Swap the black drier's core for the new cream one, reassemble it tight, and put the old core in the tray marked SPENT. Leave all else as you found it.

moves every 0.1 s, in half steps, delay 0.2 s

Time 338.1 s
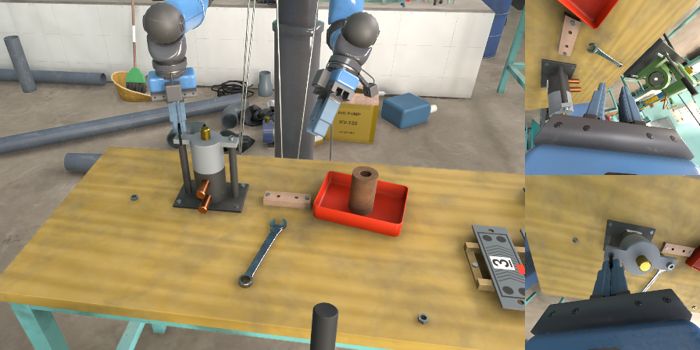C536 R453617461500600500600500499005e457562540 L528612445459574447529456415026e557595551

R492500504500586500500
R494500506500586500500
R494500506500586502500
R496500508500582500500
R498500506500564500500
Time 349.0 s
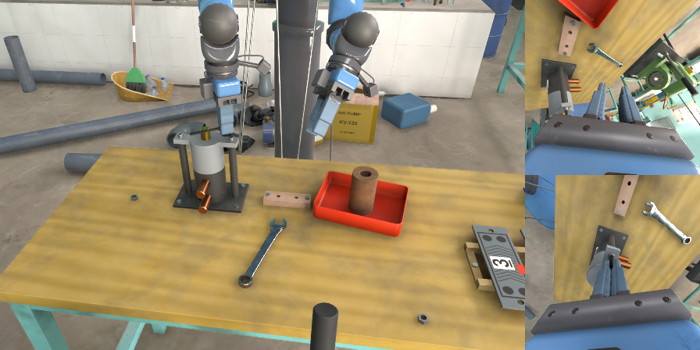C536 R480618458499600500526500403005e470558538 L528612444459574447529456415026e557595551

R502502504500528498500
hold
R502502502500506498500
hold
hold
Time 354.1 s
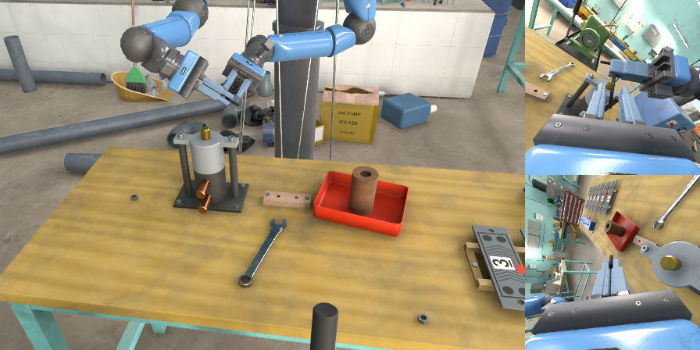C536 R483605471585550481448571452005e450579560 L480608483471514405415451519026e570595571

L500498500
L500498500500500500474
hold
hold
hold
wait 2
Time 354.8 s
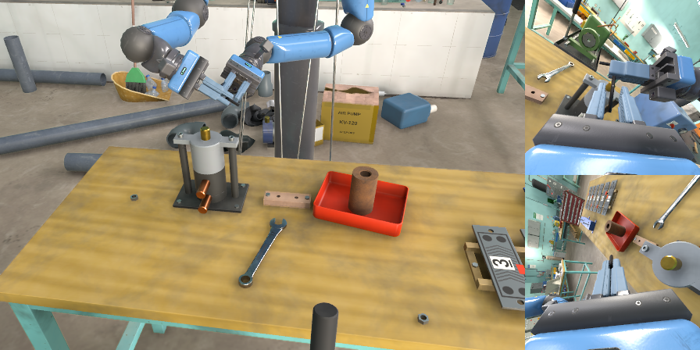C536 R483605471585550481448571452005e450579560 L480608482471514405415451519021e570595571

hold
hold
hold
hold
R500498500500500500518
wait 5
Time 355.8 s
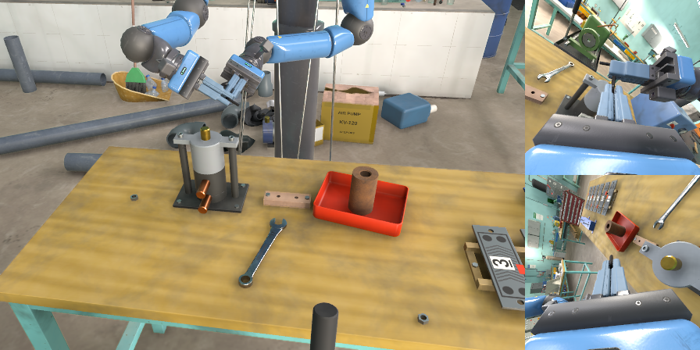C536 R483605471585550481448571452011e450579560 L480608482471514405415451519006e570595571

R500500502
hold
R496498502
R488492504
R478486505
R468480507
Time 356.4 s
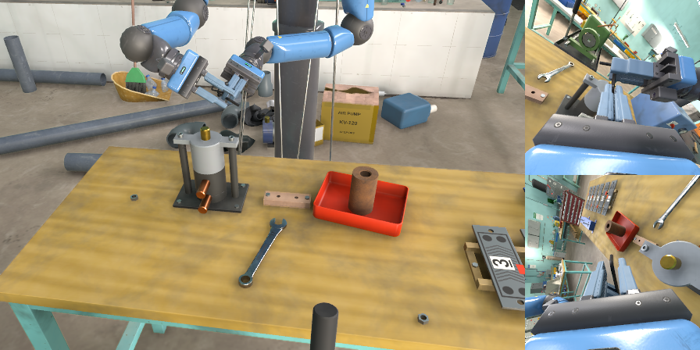C536 R481604471585550481448571452023e449579560 L480608482471514405415451519006e570595571

R468480507
R474484507
R484490503
hold
R500498500
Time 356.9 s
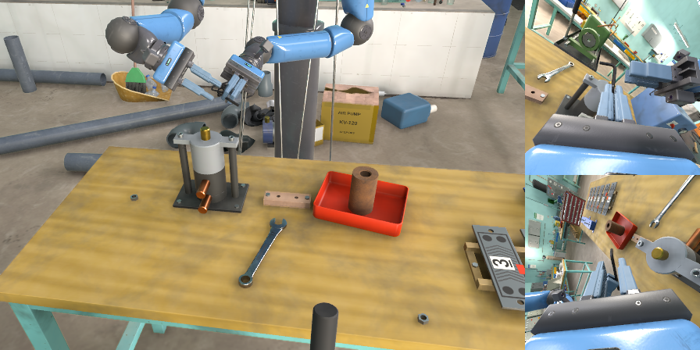C536 R474600473585550481448571452023e446579560 L480608482471514405415451519006e570595571

hold
hold
B502499498
B507496491
B513492481
B520489472
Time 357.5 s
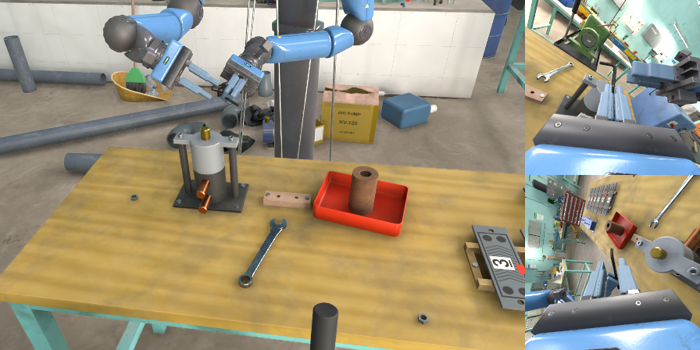C536 R471600473584550480447570453023e445579560 L477608482469514406416450520006e568595570

B525486465
B529483459
B531481456
B532481455
B530482457
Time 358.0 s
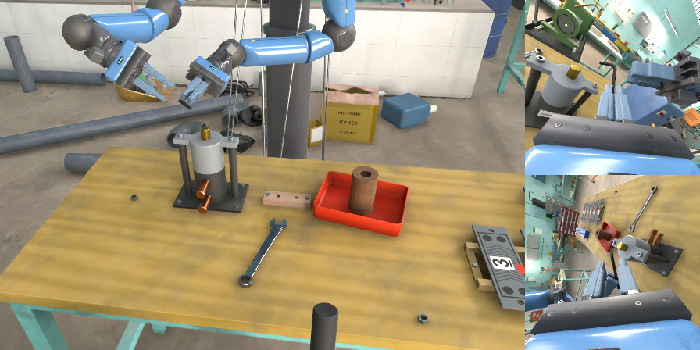C536 R440600471581550469441571460023e425579562 L447608479457514411419451531006e549595554

B527484461
B523486468
B517490475
B511494484
B504498493
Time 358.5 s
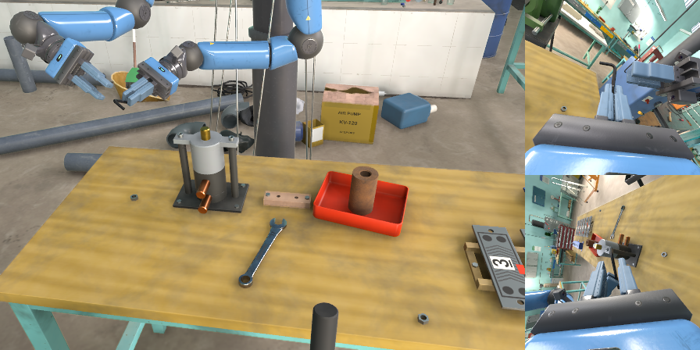C536 R406600475576549458437571469023e406579566 L415609482445514418424451542006e528595542

hold
hold
R492498512 L504480502 B501500500
R471500525 L498464500
R451500538 L496450498
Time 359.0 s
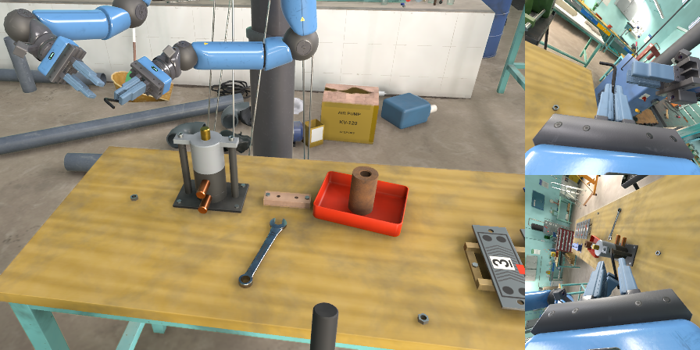C536 R405600477575550457436570470023e405579567 L415605482444514418425450543006e526595541

R442500546 L504442492500496498500
R452498542 L533454473502488496500
R471496531 L562478452504480492500
R489498516 L584504437506474490500
L597520425508470488500
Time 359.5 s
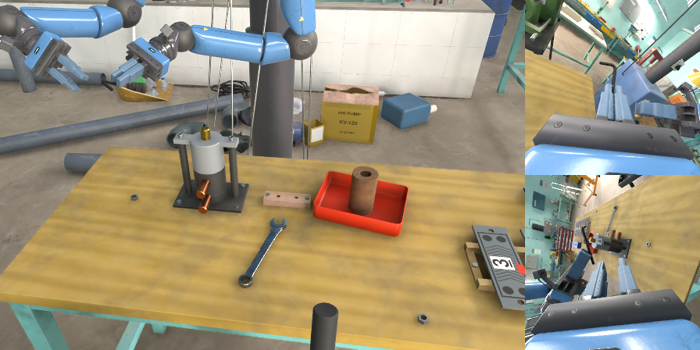C536 R393600486576550457436571469023e400580572 L421596476452518414419453536006e527595542

L599528420510468488500
L597532421510466488500
L597530423510466488500
L599528426512466488500
R500498502 L601528426512464490500
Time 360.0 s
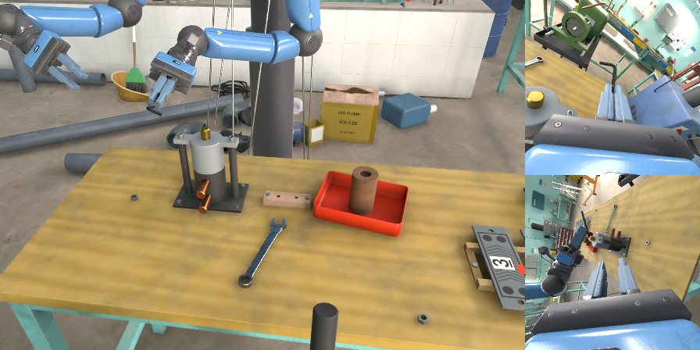C536 R393600486576550457436571470023e400580572 L450603453484532406408461503006e529594547

L601530426512462490500
L601530426514462491500
L599530426516464493500
L597530427516466495500
L597528427516466495500
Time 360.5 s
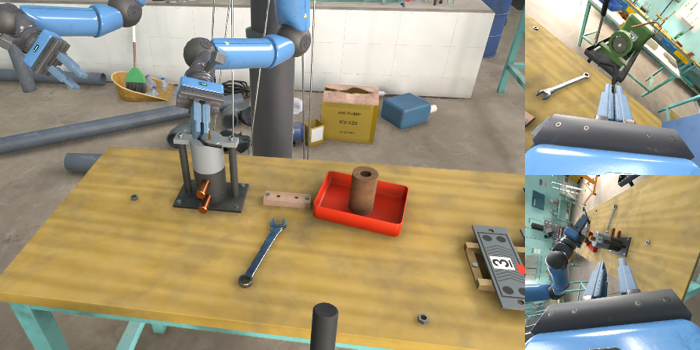C536 R393599487575550457436571470023e400580572 L475611435515543411410469470006e519595546

L597528429516468495500
L599528430518468495500
L597530429520470497500
L595530429520472499500
L595528429522474499500
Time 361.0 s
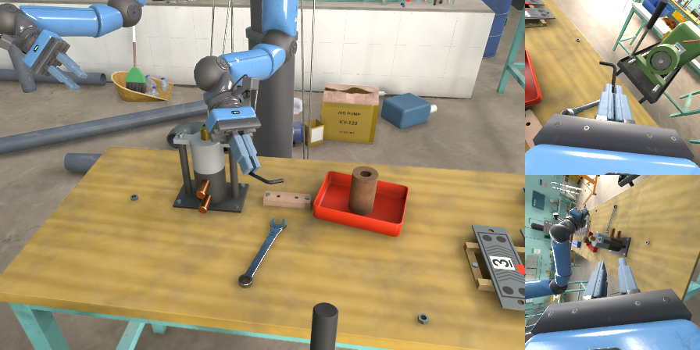C536 R393599487575550457436571470023e400580572 L501619415541556428422481441006e509595530

L593528431524476499500
L588528435524478501500
L578528441522480501500
L558532456516486501500
L535536473508490500500
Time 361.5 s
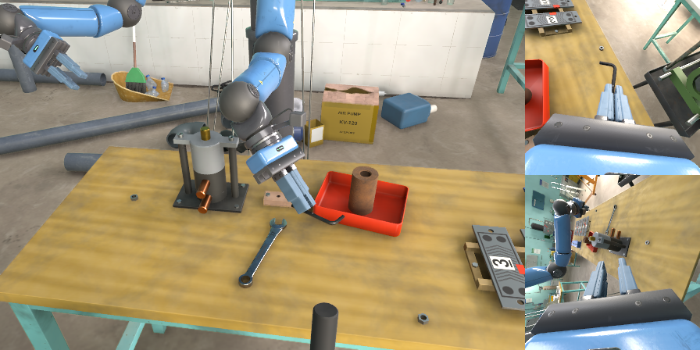C536 R393600487575550457436571470023e400580572 L528628396555569454438497422006e507589504

L516538487504494500500
L506540494
L502542498
L500542500
L500542500
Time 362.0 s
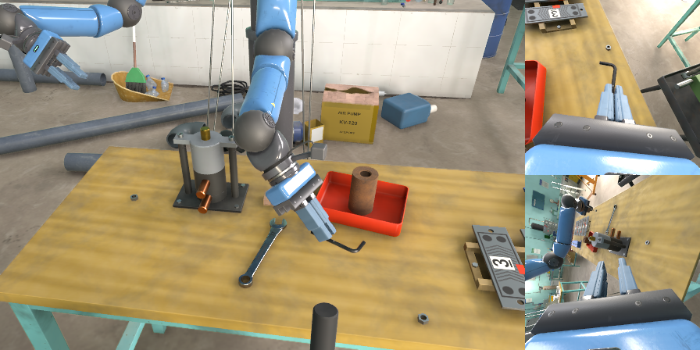C536 R393600487576550457436571470023e400580572 L531640393557571458441499419006e508585496

L500544500
L500544500
L498542502
L498538502
L498532500
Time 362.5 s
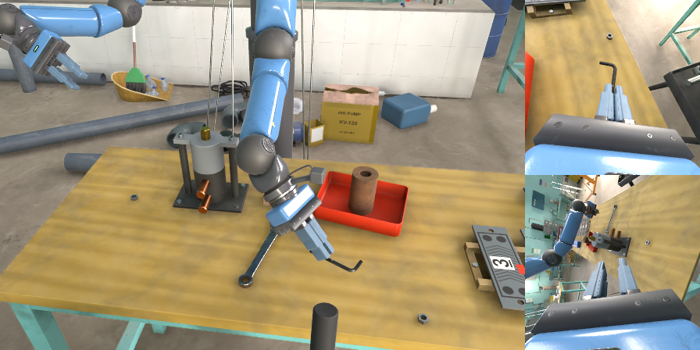C536 R393600487575550457436571470023e400580572 L531652393557571458441499419006e507583493

L500518500
hold
hold
hold
hold
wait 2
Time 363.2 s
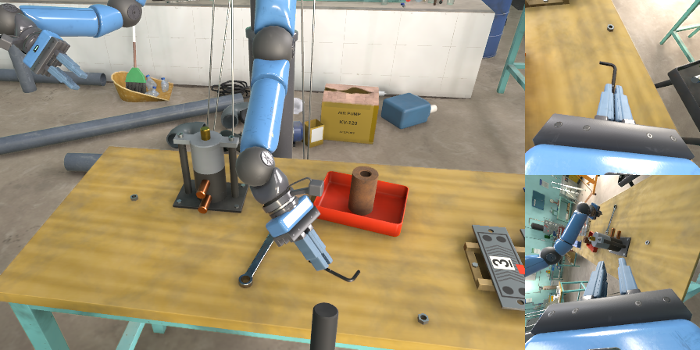C536 R393600487576550457436571470023e400580572 L531655393557571458441499419006e507582491

hold
R500504502 L500504500
R500514502e500516500 L500514500e500514500
R500526500e500528500 L500524502e500530502
R500524500e498528498 L500526502e500532502
R498512500e498514498 Le500516500
L500502500
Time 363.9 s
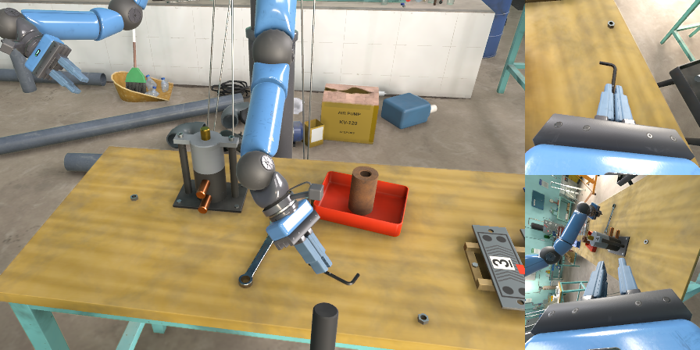C536 R393604487576550457436571470023e400584572 L531660394557571458441499419006e507586491

hold
hold
hold
L498504498
L496510498
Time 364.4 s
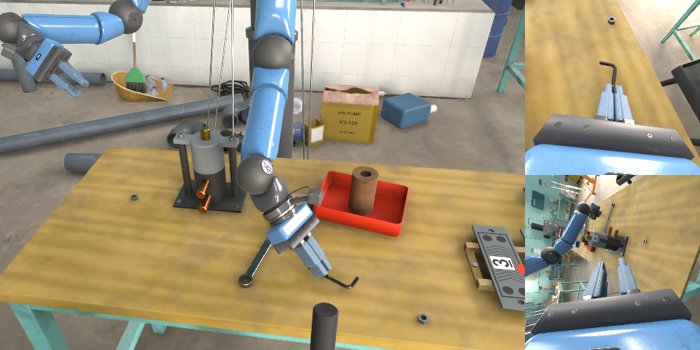C536 R392604487576550457436571469023e400585572 L531661394557571458441499419006e507587491

L496512500502500498500
L498512502502502498514
L498506500
hold
hold
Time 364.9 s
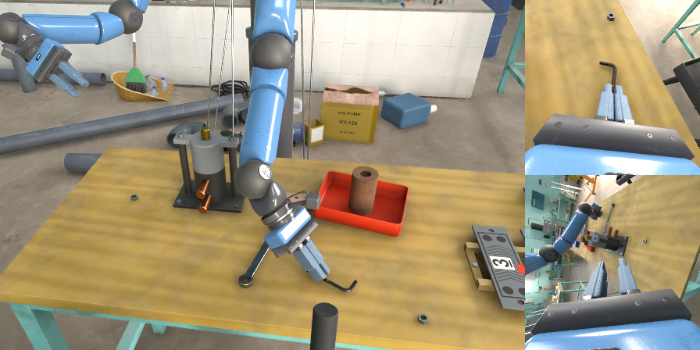C536 R392605487576550457436571470023e400585572 L530663393557571458440501420006e506585489

hold
hold
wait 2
L500488500
L500474502500500500506
L496464504
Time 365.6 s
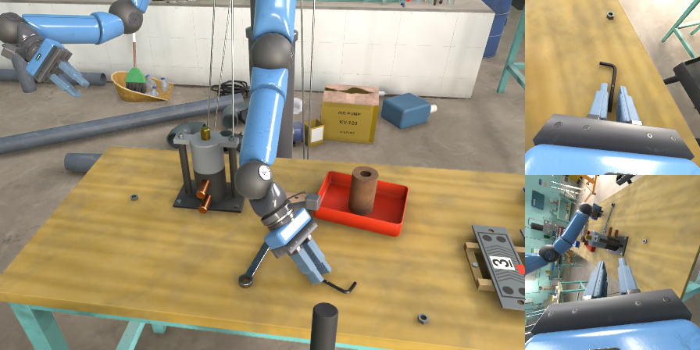C536 R392605487576550457436571470023e400585572 L530662393557571458440501420020e506586489

L492456508500500500523
L484448513
L477448519500498500517
L479458515
L484472509
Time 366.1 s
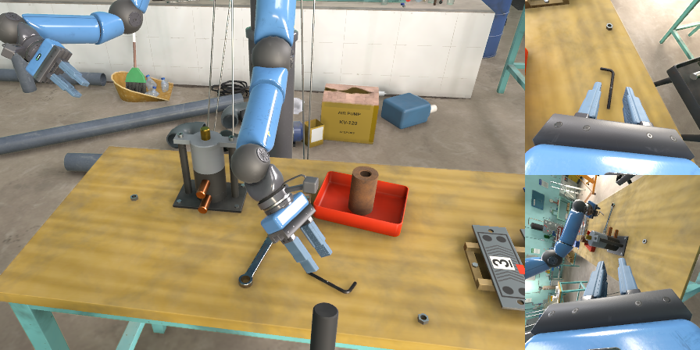C536 R392605487576550457436571470023e400585572 L527652395557571458440500420049e506590497

L492486506
hold
hold
hold
hold
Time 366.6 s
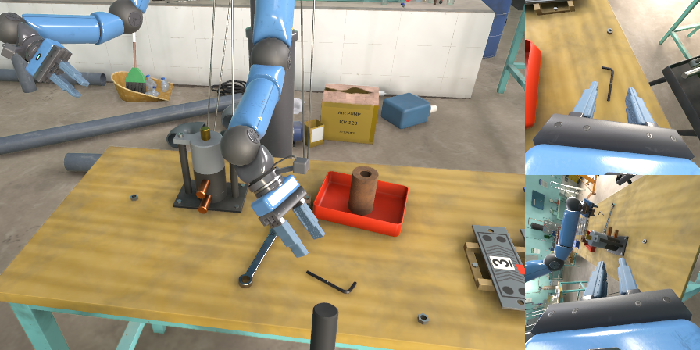C536 R392605487576550457436571470023e400585572 L524646397557571458441500419050e506591499

hold
hold
hold
hold
hold
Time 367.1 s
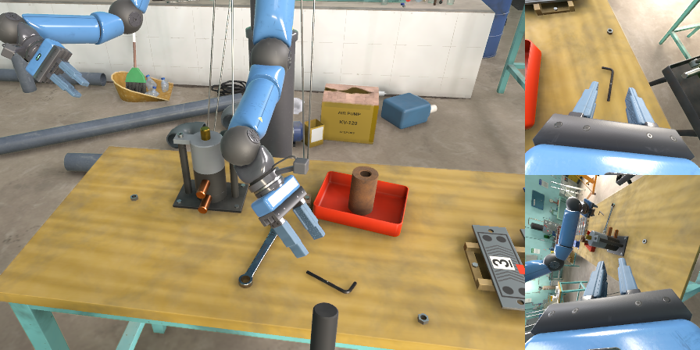C536 R392605487576550457436571470023e400585572 L524646397557571458441500419050e506591499

hold
hold
hold
hold
hold
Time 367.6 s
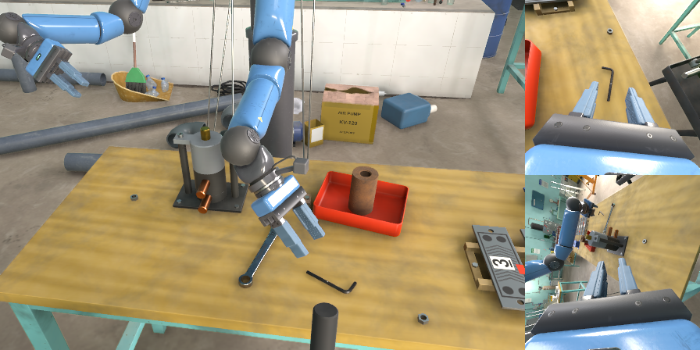C536 R392605487576550457436571470023e400585572 L524646397557571458441500419050e506591499

done
